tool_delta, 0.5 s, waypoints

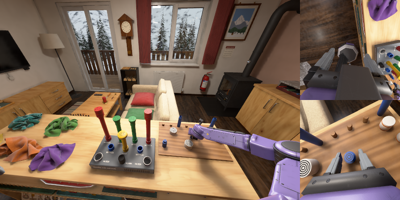R 345 657 524, 23 80 56, 93 0 -37, 51. L -534 381 110, 0 100 0, 48 0 88, 94. Base. Camera 712, 0 54 84, 100 0 0

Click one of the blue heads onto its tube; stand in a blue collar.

R497500503500500500460 L500500500 B500500500
